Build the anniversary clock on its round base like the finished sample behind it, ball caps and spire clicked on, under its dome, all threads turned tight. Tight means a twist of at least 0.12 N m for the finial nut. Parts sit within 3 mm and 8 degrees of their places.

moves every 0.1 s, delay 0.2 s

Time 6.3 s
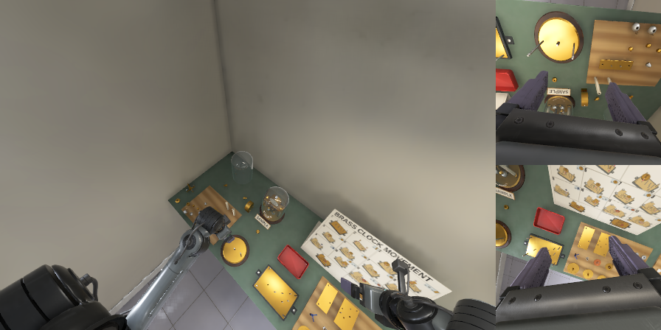C554 R584659250506597525597500477094e618574173 L477692303511599513439496579094e418653224

L575482499516531494500
L575482491516534495500
L572484483517536497500
L566489477518536498500
L557496472518537500500
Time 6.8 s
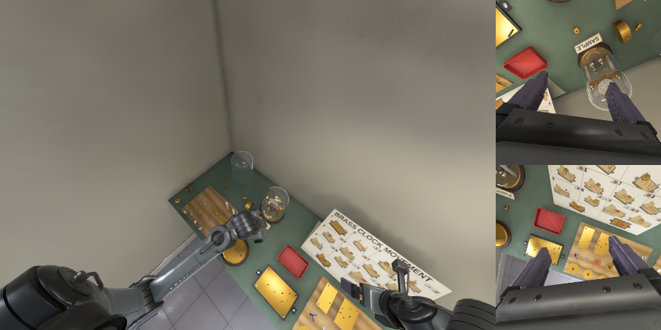C554 R584659250506597525597500477094e618574173 L517683304532591527489475596094e424656244

L547504468517538502500
L535513467517538504500e511491540
L522522469516537507500e509487543
L509529475515535509500e508483543
L499532483515533510500e507479541
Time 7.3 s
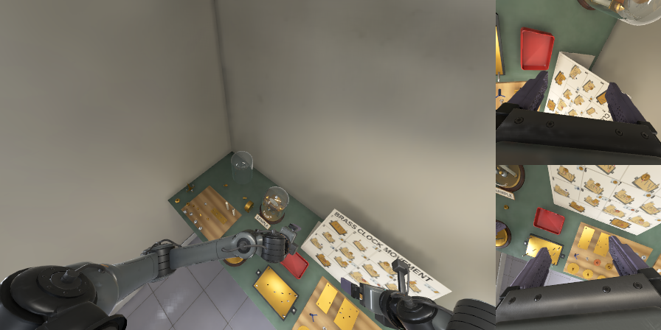C554 R584659250506597525597500477094e618574173 L545683288549583527551447568094e429651270

L491531491515530511500e507477539
L487526498514527512500e509475536
L484523506514523512500e510474534
L479522514514521512500e508473532
L475521521513519512500e506473529
